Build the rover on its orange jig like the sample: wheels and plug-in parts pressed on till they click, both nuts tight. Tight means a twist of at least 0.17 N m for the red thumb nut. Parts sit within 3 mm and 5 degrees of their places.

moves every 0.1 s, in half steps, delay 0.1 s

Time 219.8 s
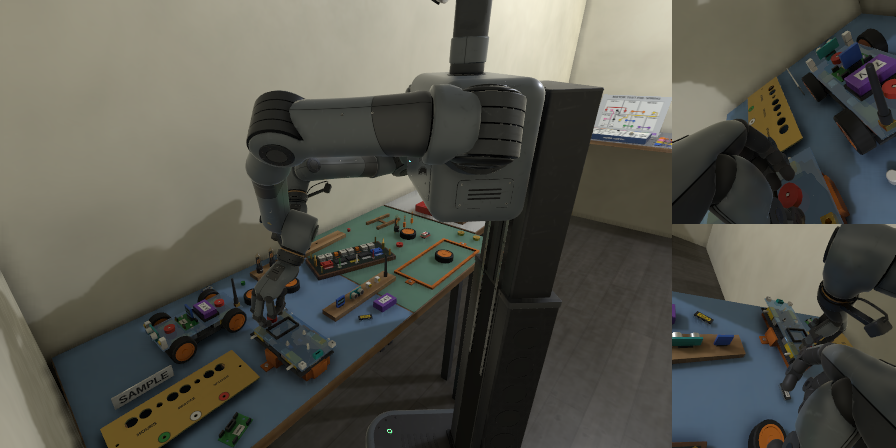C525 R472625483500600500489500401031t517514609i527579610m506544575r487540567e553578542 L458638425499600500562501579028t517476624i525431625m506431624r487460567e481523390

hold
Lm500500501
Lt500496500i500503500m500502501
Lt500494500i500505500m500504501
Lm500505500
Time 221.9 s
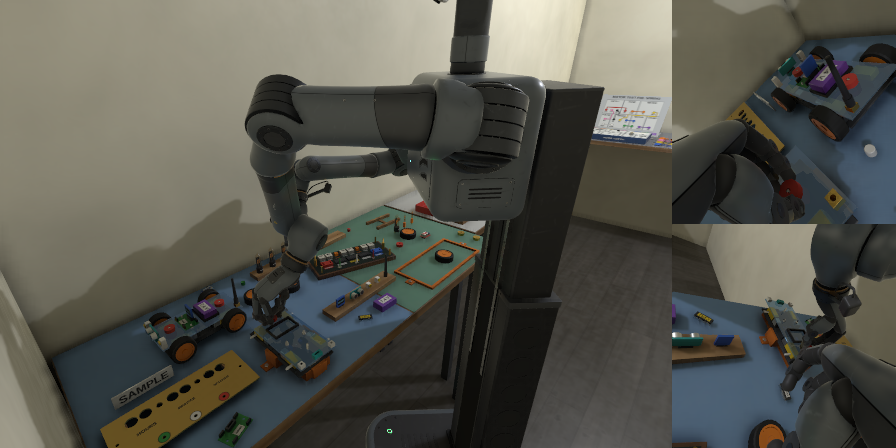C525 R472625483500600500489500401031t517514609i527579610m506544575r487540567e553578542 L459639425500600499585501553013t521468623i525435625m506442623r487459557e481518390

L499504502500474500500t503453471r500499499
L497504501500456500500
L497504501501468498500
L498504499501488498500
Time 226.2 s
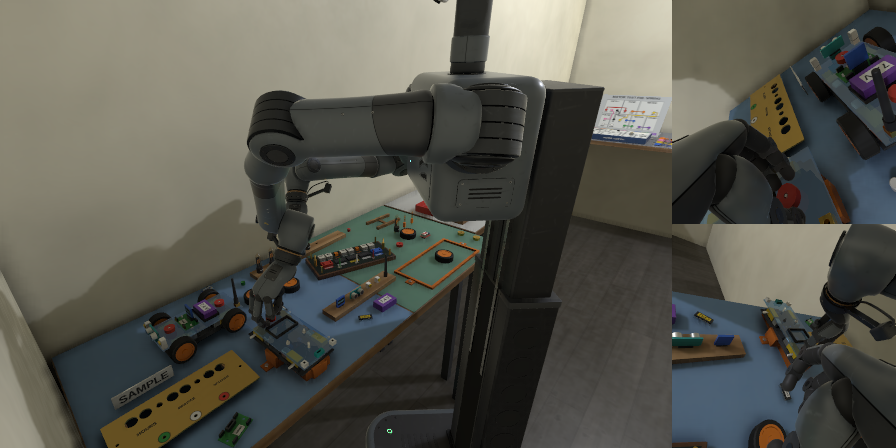C525 R472625483500600500489500401031t517514609i527579610m506544575r487540567e553578542 L457638425500600500559500581028t517476624i526431625m506432625r487460567e481523390

Li500505500m500505500
Lt500499500i499507500m500505500
Lm500501500
Lt501488497i500505498m500505498r500500499
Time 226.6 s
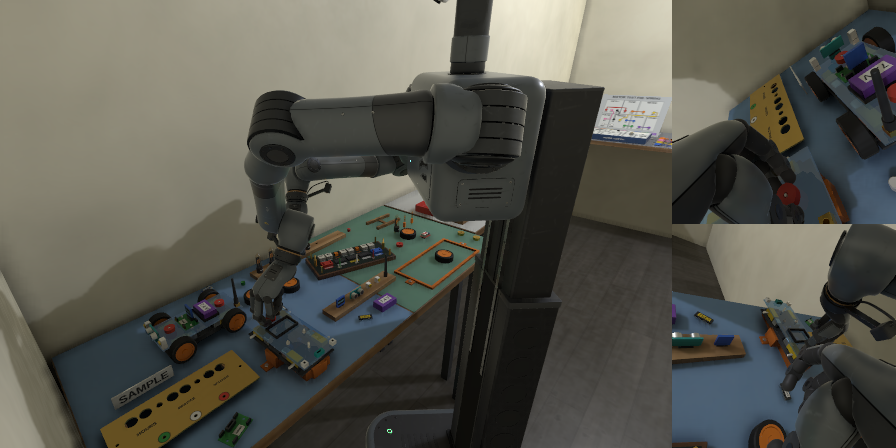C525 R472625483500600500489500401031t517514609i527579610m506544575r487540567e553578542 L457638425500600500559500581020t517473624i525436625m506437625r487460567e481523390

L502506501t504466487i499513494m500513493r500500497
Lt507451473i498522489m500521488
Lt508449469i498525488m500524486r500500497
Lr500500497
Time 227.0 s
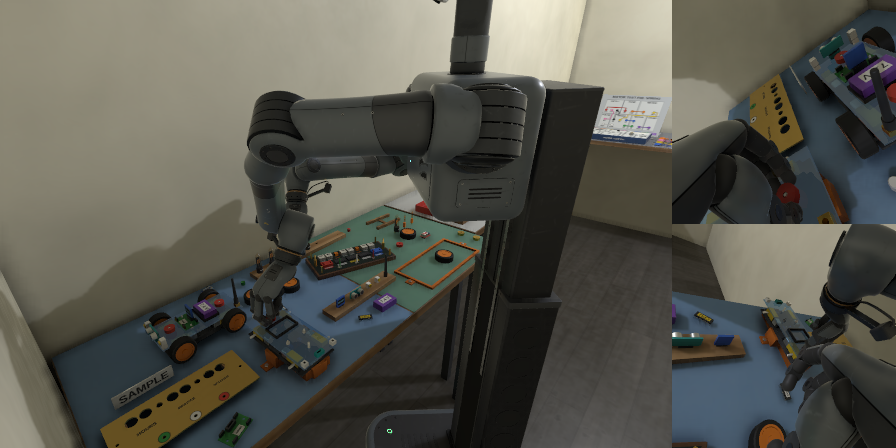C525 R472625483500600500489500401031t517514609i527579610m506544575r487540567e553578542 L457638425500600500559500581015t516470623i525438624m506438624r487460564e481523390

L501506498500522500500t510452470i498526488r500500497
L501506498500558500500r500500497
L502508497500564500500
L501508498500536500500r500499497
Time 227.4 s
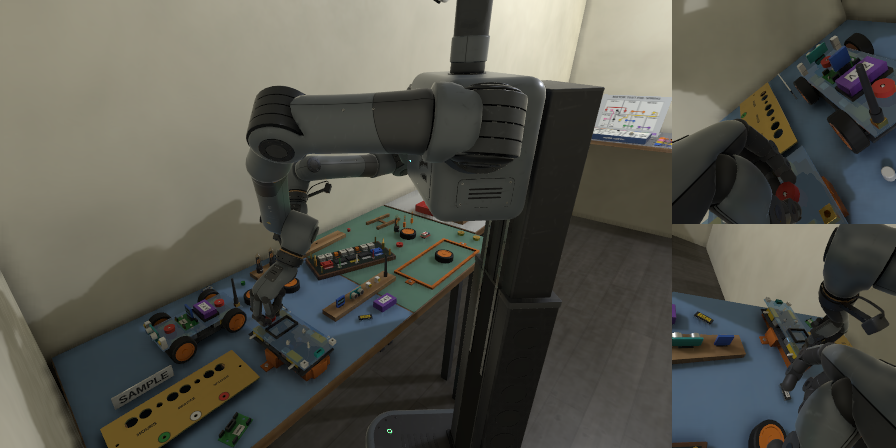C525 R472625483500600500489500401031t517514609i527579610m506544575r487540567e553578542 L457638425500600500573500568014t517469623i525438624m506439624r487460561e481521390

hold
Lt503453471i498528487m500522487r500499498
L500508500499502497500
Lr500499499
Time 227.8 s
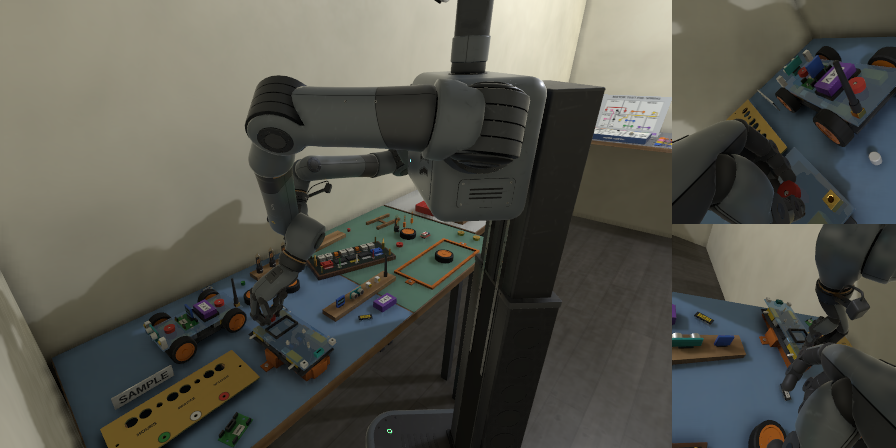C525 R473625483500600500489500401031t517514609i527579610m506544575r487540567e553578542 L458638425499600500582501557013t521468623i525437624m506440623r487459558e481518389

hold
L500508500501520498500
L500508500501550498500
L500508500499554497500
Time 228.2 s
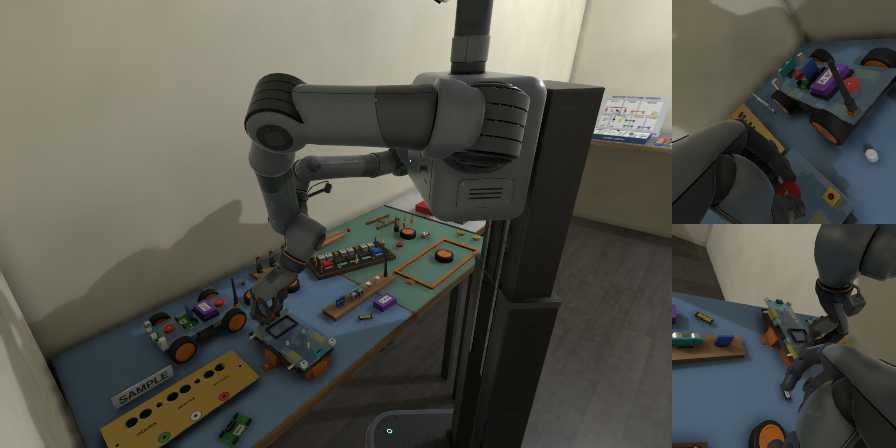C525 R473625483500600500489500401031t517514609i527579610m506544575r487540567e553578542 L458638425499600501588500548013t521468623i525437624m506440623r486458557e481518389

L502508501498532499500
Lt501453471m500521488
hold
hold
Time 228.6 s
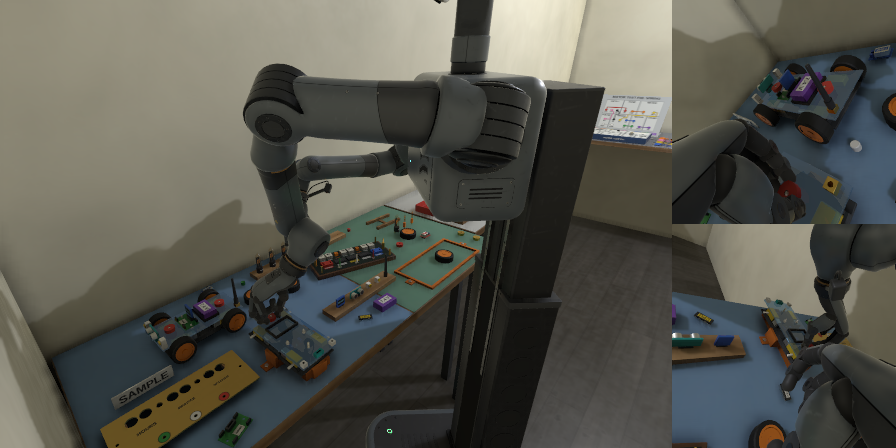C525 R473625483500600500489500401031t517514609i527579610m506544575r487540567e553578542 L458638425499600500595501531013t521468623i525437624m506441623r486458557e481515389

L498508499499476497500
L498508499500456496500
L498508499499468497500
L499508497499488497500
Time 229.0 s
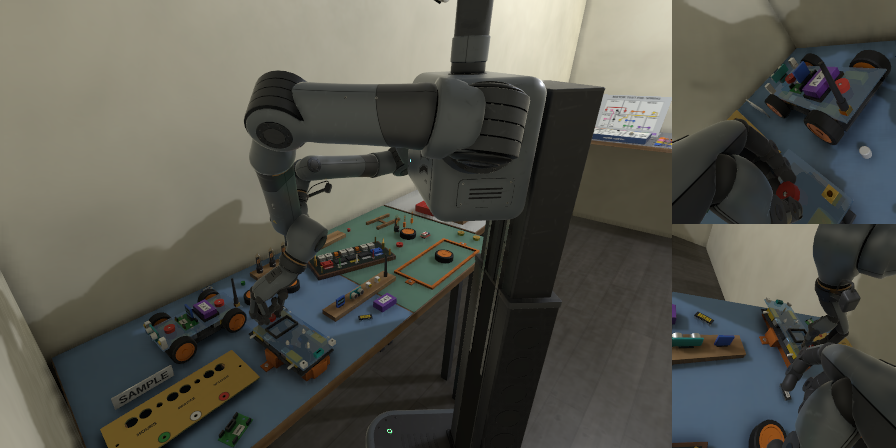C525 R473625483500600500489500401031t517514609i527579610m506544575r487540567e553578542 L458638425499600500587500549014t517469623i525438624m506439624r486458557e481517389

hold
hold
Lt503463482i498520492m500519491
Lt500486496i499507498m500507498
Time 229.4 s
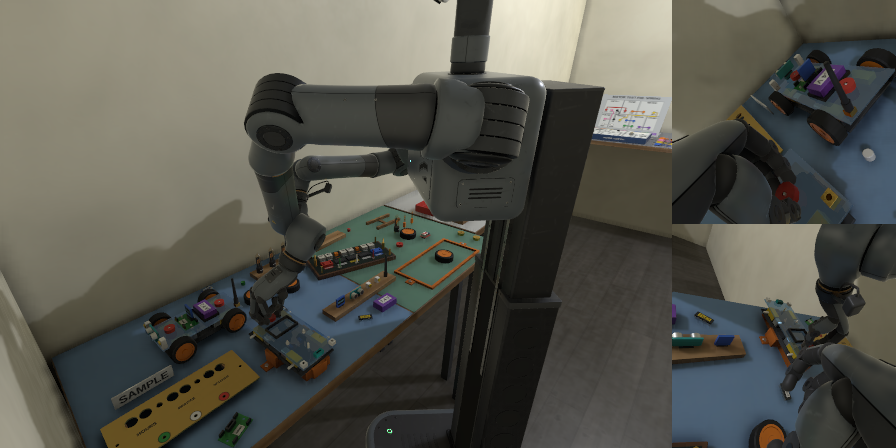C525 R473625483500600500489500401031t517514609i527579610m506544575r487540567e553578542 L457638425500600500586500551014t516469623i525438624m506438624r486458557e481518389

Lt500501500i500499500m500499500
hold
Lt500500499i500498500m500498500
Lt500501499i500497500m500498500
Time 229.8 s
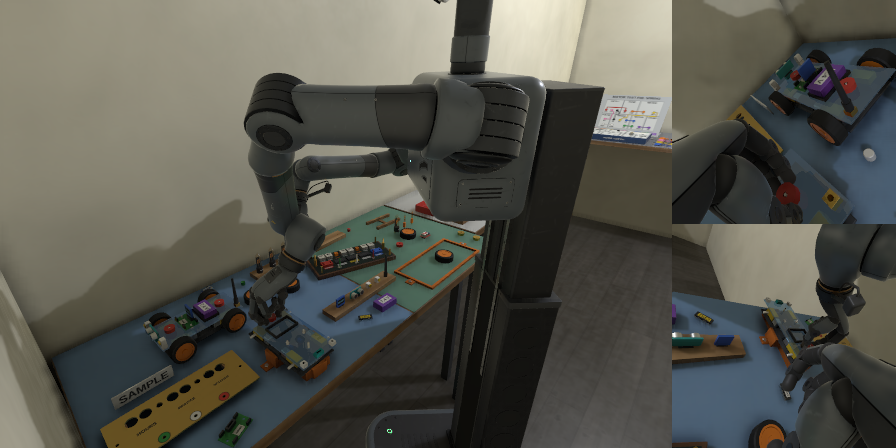C525 R472625483500600500489500401031t517514609i527579610m506544575r487540567e553578542 L457638425500600500586500551018t516472623i525437624m506437624r486458557e481518389

Lt500505500i501493501m500494500r500501501
L501508498500500500500t500506500i501491501m500492500r500501505
Lt500505501i501489501m500492500r500502506
Li501489502m500494501r500501506
Lt501502502i500495502m500499501r500501506
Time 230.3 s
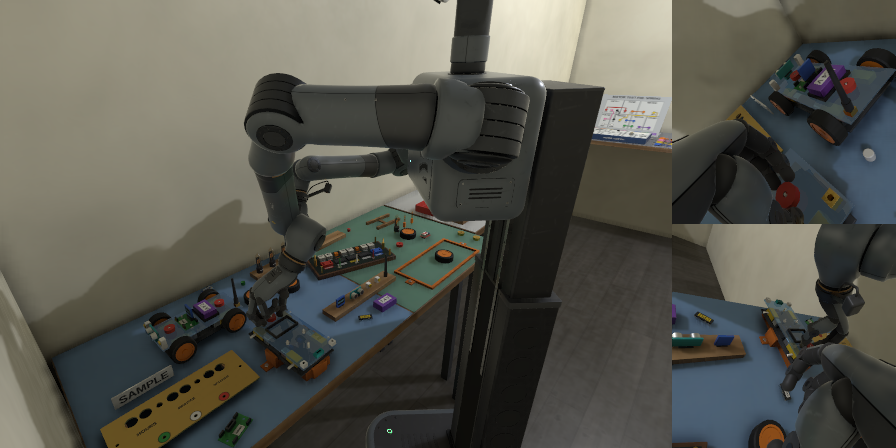C525 R473625483500600500489500401031t517514609i527579610m506544575r487540567e553578542 L457638425499600500586500551028t516475622i525433623m506430624r487459561e481518389

Lt501492499i500502500m500504499r500500503
L501508498t502479494i499510498m500511497r500499499
Lt503473492i499513497m500513496r500500497
L503508499t502482495i499509498m500507498r500500497
